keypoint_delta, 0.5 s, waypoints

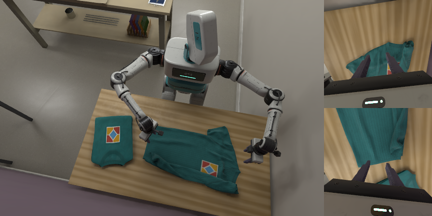R -73 1247 318, 5 100 -4, -56 0 -83, 58. L 515 1216 190, -2 100 -5, -19 -6 -98, 59. Base. Camera 1384, 0 92 39, 100 0 0

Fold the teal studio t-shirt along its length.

R505499497481500519497501500 L493499499505505513503497514 B500500500
